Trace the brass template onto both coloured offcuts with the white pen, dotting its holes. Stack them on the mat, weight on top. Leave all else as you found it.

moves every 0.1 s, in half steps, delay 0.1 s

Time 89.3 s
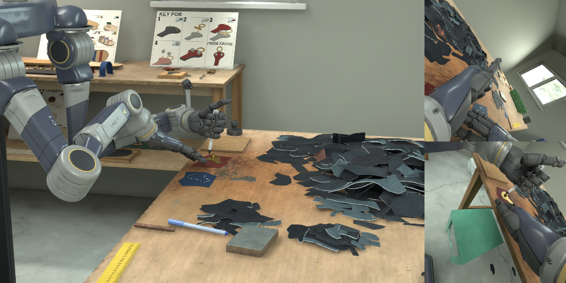C515 R470638686505600503583494555028t555604574i526641600m504653602r482645598l460623585e426609596 L497603693488484402401497513000t567406580i523453559m505456552r488458546l471457548e405636727

R496510499
R496510499
R496512499
R496512499i500500499m500498503
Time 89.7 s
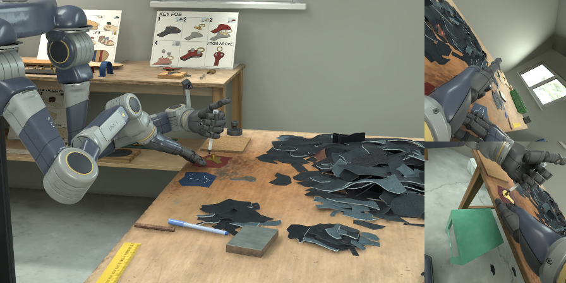C515 R469639686506600504583493555029t555604574i526641600m504655599r482645598l460623585e424610595 L496603693488484402401497513000t567406580i523453559m505456552r488458546l471457548e405636727

R496510499i500502497m500497505
Rm500496506r501500500
Ri501503496m500495506
Rm500496505
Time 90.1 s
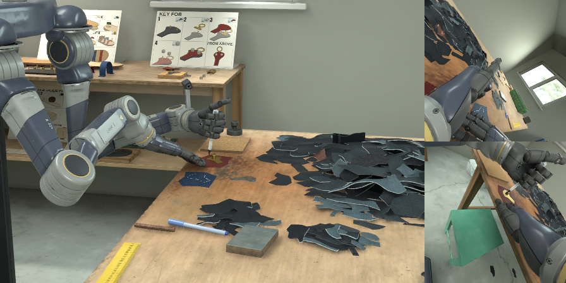C515 R469640686507600505583492555030t555604574i526642599m504657598r482645597l460623585e423611595 L496603692488484402401497513000t567406580i523453559m505456552r488458546l471457548e406636726

Ri501503496m500496505
Ri501503495m500493508 L498500499
Ri501503495
Ri501503495m500492508 L496502499
Ri500502497m500491510 L496502499
Ri500502498m500490510 L496502499
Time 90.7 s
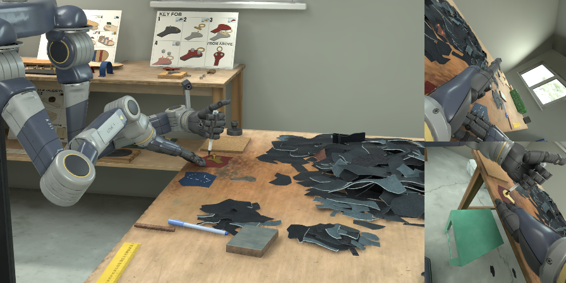C515 R469640686507600505583492555031t555604574i527643598m504656598r482645597l460623585e424611595 L496603692488484402401497513000t567406580i523453559m505456552r488458546l471457548e405636727

Rm500490511 L496502499
Rm500489512r500499501 L496502499
Ri500502497m500489512
Rm500488512 L498500499
